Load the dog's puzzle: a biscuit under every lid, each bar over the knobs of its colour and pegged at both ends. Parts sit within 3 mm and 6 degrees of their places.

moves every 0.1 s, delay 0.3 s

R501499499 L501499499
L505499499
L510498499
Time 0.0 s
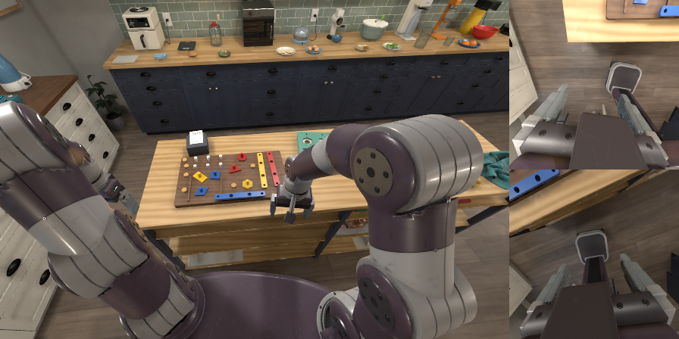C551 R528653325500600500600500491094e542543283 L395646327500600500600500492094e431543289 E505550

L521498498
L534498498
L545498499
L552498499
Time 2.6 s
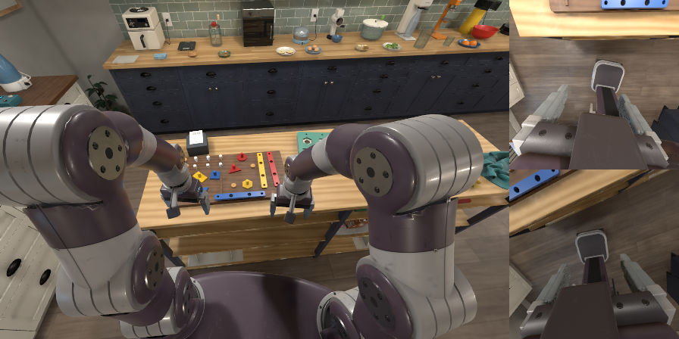C551 R528653325500600500600500491094e541543283 L451646326500600500600500492094e455537281 E505550

B501492526
B501490532
R501500499 B501488538
B502487544
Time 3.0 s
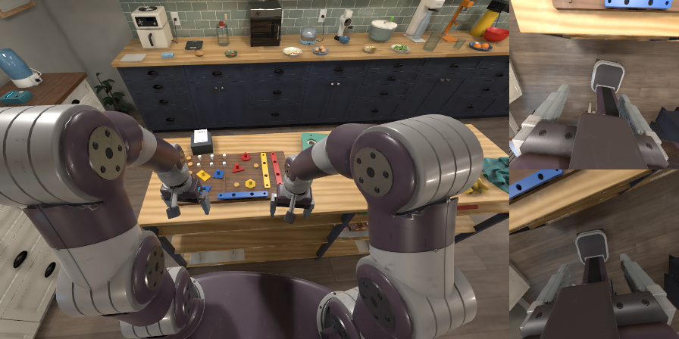C551 R528653325500600500600500491094e542543283 L451646326500600500600500492094e455537281 E505550

B502485549
B502483555
B502481560
B502480564
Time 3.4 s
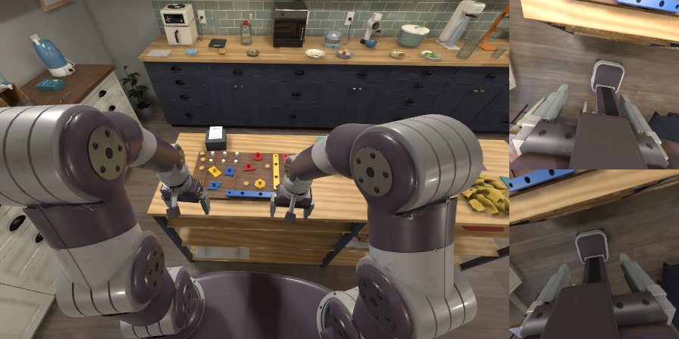C551 R528653325500600500600500491094e541543283 L451646326500600500600500492094e455537281 E505550

B503479568
B503478572
B504476577
L501499500 B504475580
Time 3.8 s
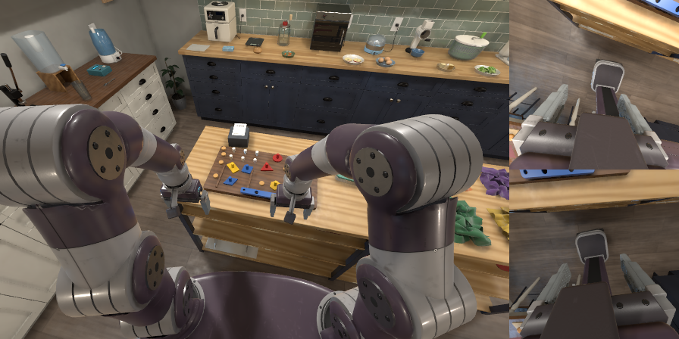C551 R528653325500600500600500491094e541543284 L451646326500600500600500492094e455537281 E505550

B504474583
B503474584
B504473587
B504473589
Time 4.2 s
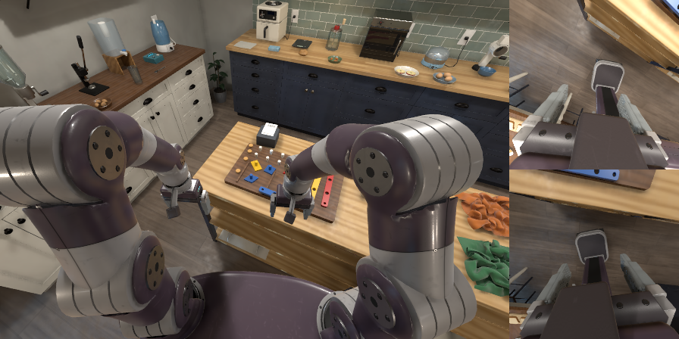C551 R528653325500600500600500491094e541543283 L451646326500600500600500492094e455537281 E505550

B504472589
B504472589
B505473588
B504473588
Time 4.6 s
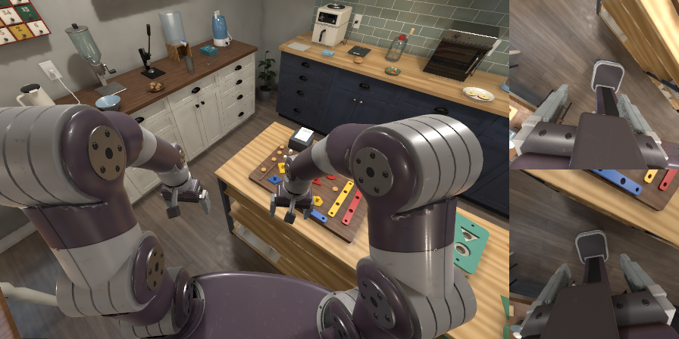C551 R528653325500600500600500491094e541543284 L451646327500600500600500492094e455537281 E505550

B504473588
B504473586
B504474585
B504475581
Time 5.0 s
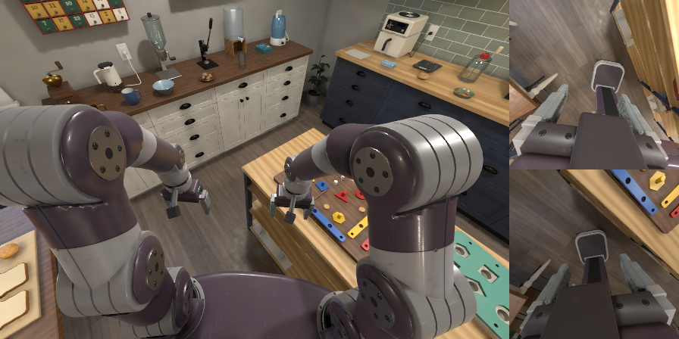C551 R528653325500600500600500491094e541543283 L451646326500600500600500492094e455537281 E505550

B504476579
B503476575
B503478571
B503479567
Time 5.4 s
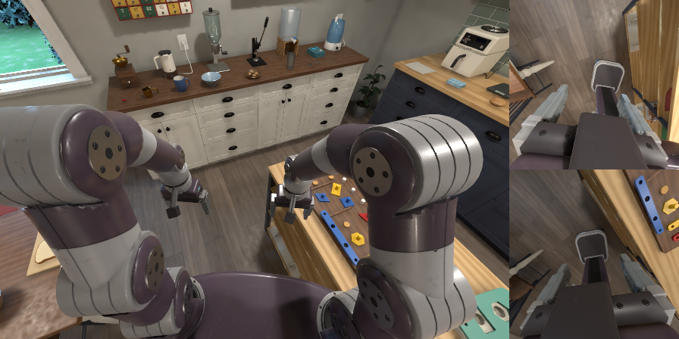C551 R528653325500600500600500491094e541543284 L451646327500600500600500492094e455537281 E505550

B503481563
B502482559
B502483554
B501485547
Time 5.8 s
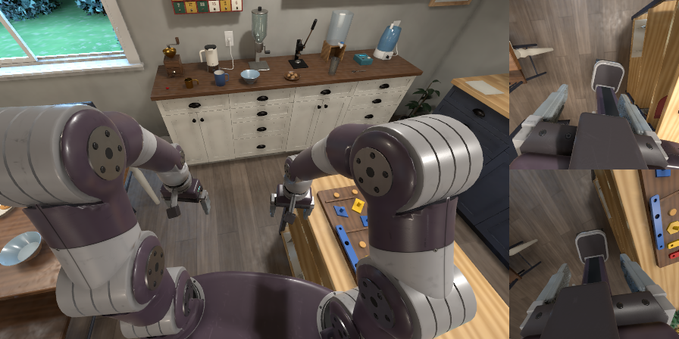C551 R528653325500600500600500491094e541543283 L451646326500600500600500492094e455537281 E505550

B501487542
B501489536
B501490530
B501492524
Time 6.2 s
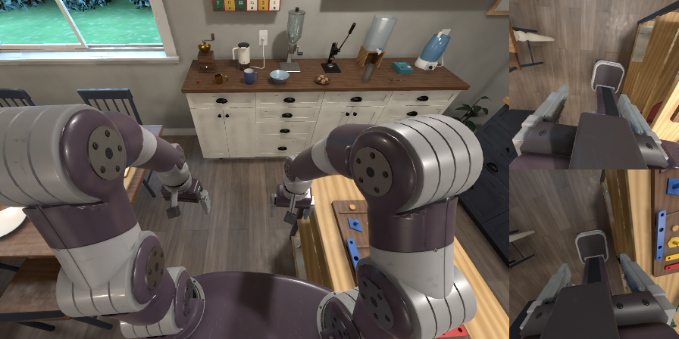C551 R527653325500600500600500491094e541543283 L451646326500600500600500492094e455537281 E505550

B501495518
B500497511
hold
hold
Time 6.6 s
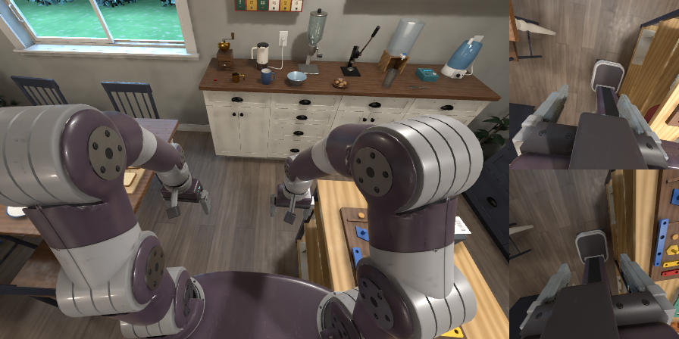C551 R527653325500600500600500491094e541543283 L451646326500600500600500492094e455537281 E505550

hold
hold
hold
R501501499 L501501499
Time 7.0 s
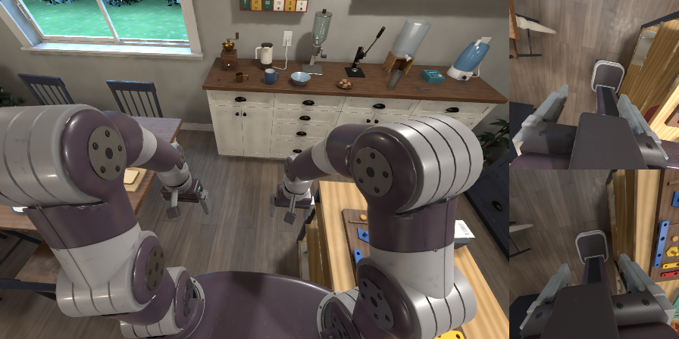C551 R528653325500600500600500491094e541543283 L451646327500600500600500492094e455537281 E505550

R500505499e500506500 L500505499e500506500
R500512499e500513500 L500512499e500513499
R500519499e500520500 L500518499e500520499
R501524499e500523502 L501524499e500522502
R501527499e499524503 L501527499e500523505
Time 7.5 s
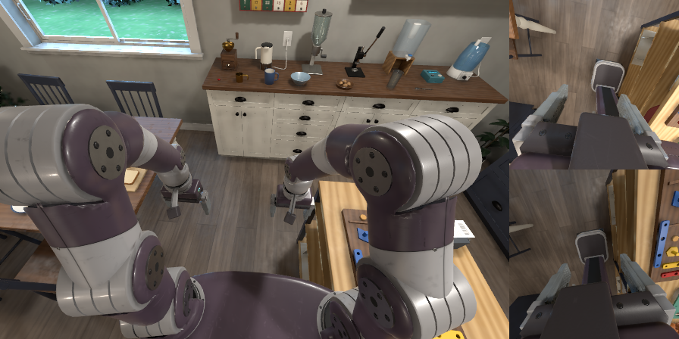C551 R528654325500600500600500491094e541544284 L451646326500600500600500492094e455538281 E505550

R500524499e499523502 L500524499e500522503
R500521499e500522500 L500521499e500522500
R500519499e500521499 L500519499e500521498
R501520498e500521500 L501520499e500522499
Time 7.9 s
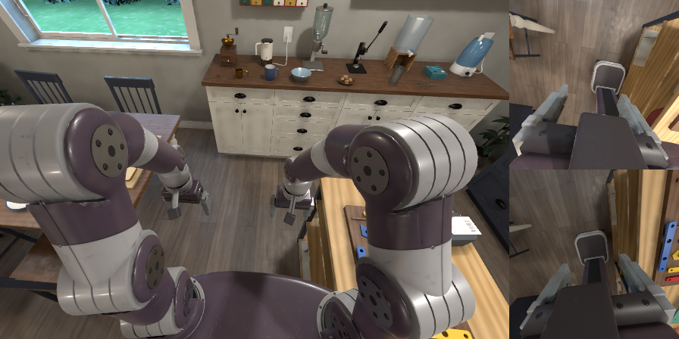C551 R528655325500600500600500491094e541545285 L451648326500600499600500492094e455539282 E505550

R501521498e500522500 L501520499e500522499
R500522499e500523500 L500522499e500522500
R500521500e500522499 L500521499e500522500
R500521500e500522500 L500521499e500522500
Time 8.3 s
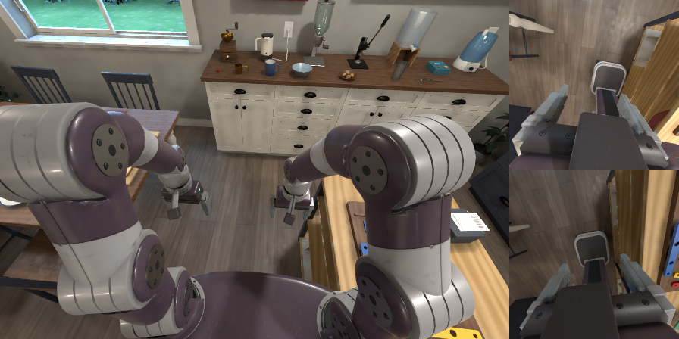C551 R528655325500600499600500491094e541545285 L451647327500600500600500492094e455539282 E505550

R501521499e500522500 L501521499e500522500
R501521498e500522500 L501521499e500522500
R500518499e501521498 L500518499e500521497
R500513499e501518495 L500512499e500519494
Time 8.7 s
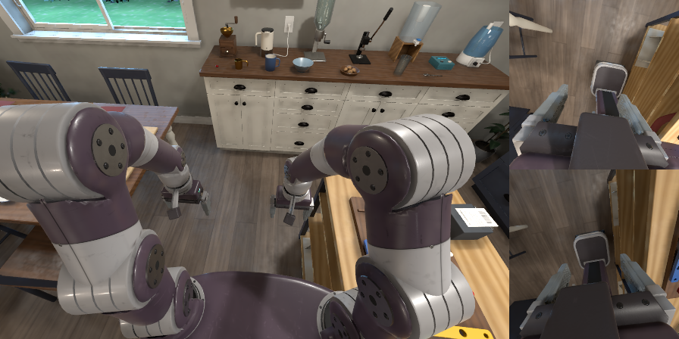C551 R528655325500600500600500491094e541545285 L451647326500600500600500492094e455539282 E505550

L500506499e500510496
hold
hold
hold
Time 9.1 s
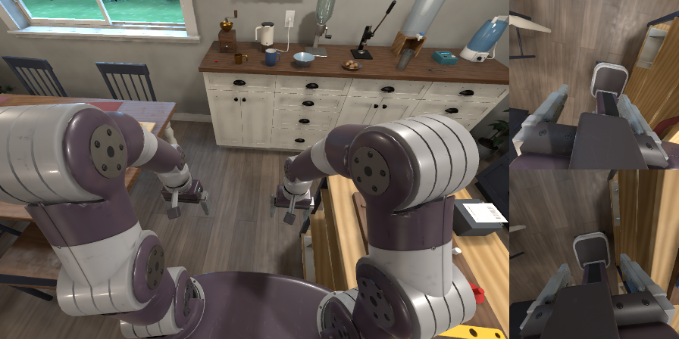C551 R528653325500600500600500491094e541543283 L451645326500600500600500492094e455537280 E505550

hold
hold
R500500499 E489500
E467501
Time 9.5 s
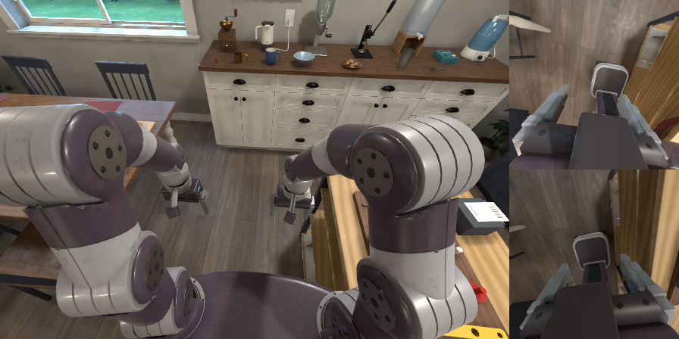C551 R528653325500600500600500491094e541543283 L451646327500600500600500492094e455537281 E505550

E436501
E404501
L501499499 E375502
E354502
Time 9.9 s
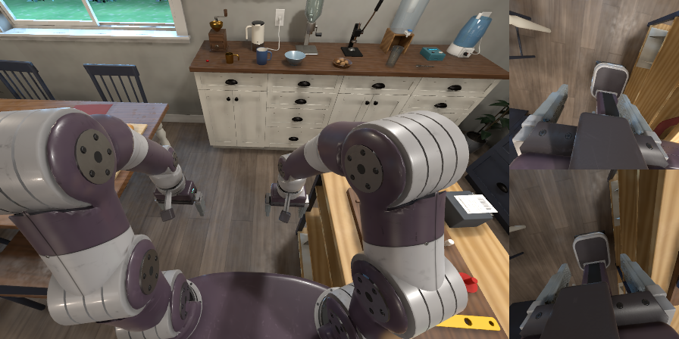C551 R517653328500600500600500502094e535543287 L441646321500600500600500502094e450537276 E499550

E341503
E337503
E343502
E359502
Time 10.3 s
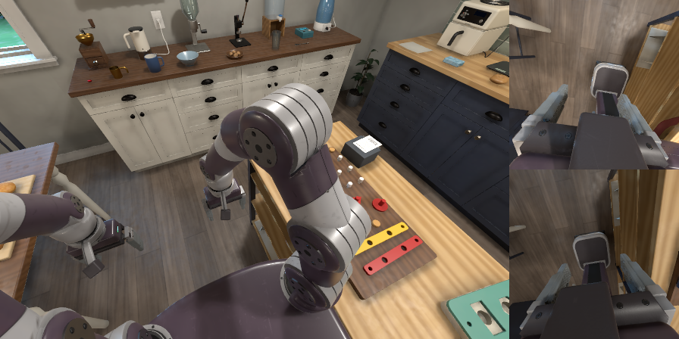C551 R462653321500600500584500555094e498543297 L401645275500600500584500555094e432537241 E467551

E385502
E416501
hold
hold
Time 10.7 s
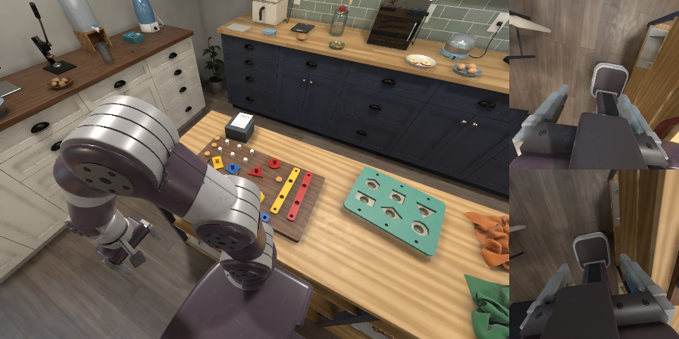C552 R415653282500600500537500593094e459542283 L392645209500600500537500593094e437537200 E432551

hold
hold
hold
hold
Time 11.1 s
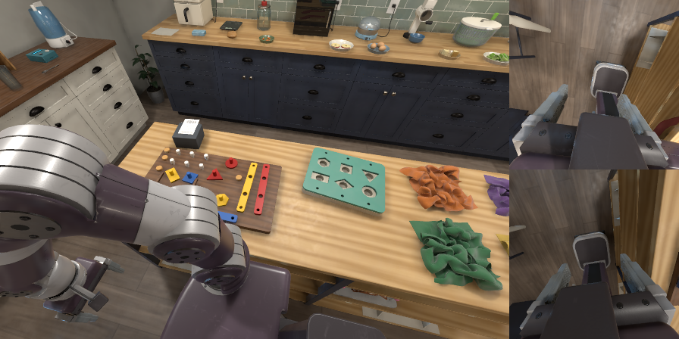C552 R407653267500600500521500598094e451542275 L397645191500600500520500598094e443537190 E422551

hold
R500499507500501500460
R499499515500503501460
R498499527500505502460
R496499539501508503479
R495499550502510503500
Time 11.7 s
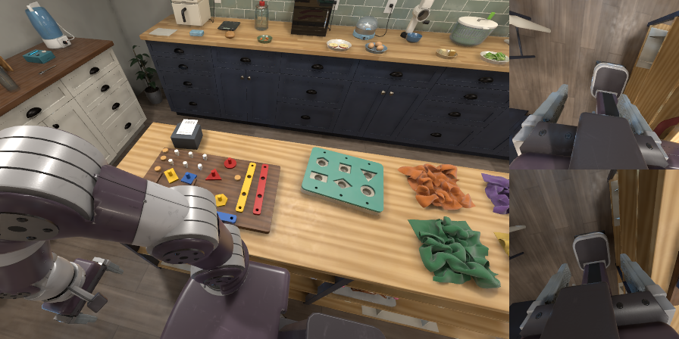C552 R407653269500600500522500598080e450542277 L397645191500600500520500598094e443537190 E422551

R495499555502511503500
R494500557502511504500
R494500558502511504500
R495499558503511503500
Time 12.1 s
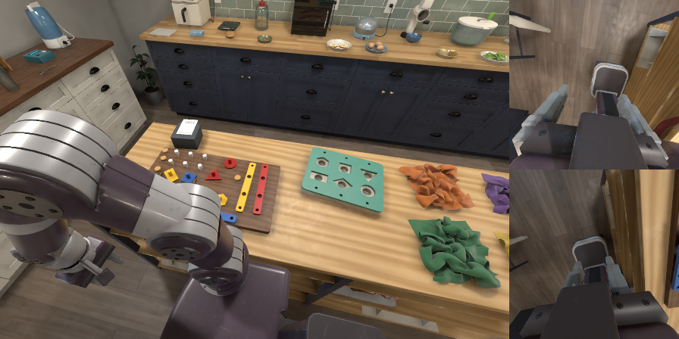C552 R405653285497600500533501594044e451542284 L397645191500600500520500598094e443537189 E422551

R495499558503511503500
R494499558504511503500
R494499559504512503500
R494499558504512503500
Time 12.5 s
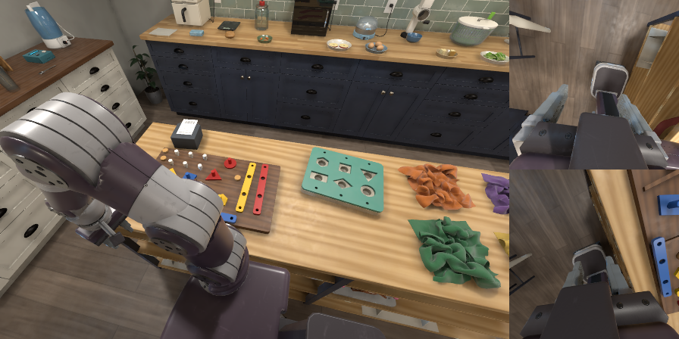C552 R402653308492600503547501588044e449544293 L397645191500600500520500598094e443537189 E422551

R495499559503511503500
R495499558504511503500
R495499558504511503500
R494499558504512503500
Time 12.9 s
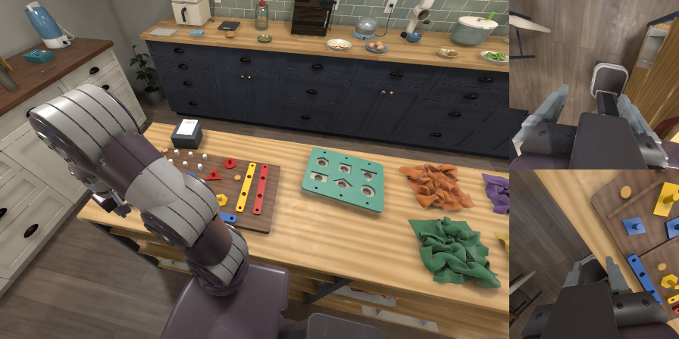C552 R399653332489599508561501579044e447548304 L397645191500600500520500598094e443537189 E422551

R495500558504512503500
R495502558504512503500
R495504558504511503500
R495508557504511502500
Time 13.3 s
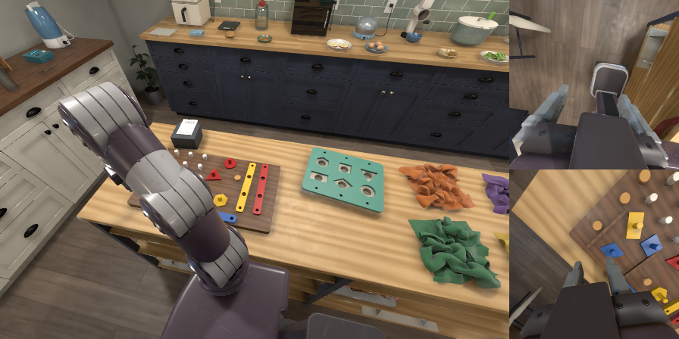C552 R396653356487598513573501568044e444554315 L397645191500600500520500598094e443537189 E422551

R495512554504511502500
R496517545504509502500
R497519533504506502500
R499517518503504501500
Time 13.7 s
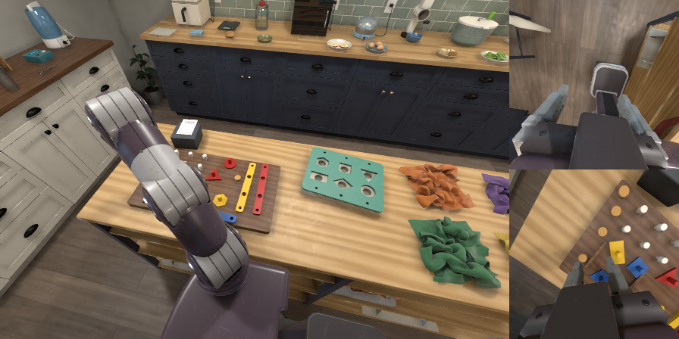C552 R394656380487597519583500556044e441565327 L397645191500600500520500598094e443537189 E422551

R500512507
R500506501
hold
hold
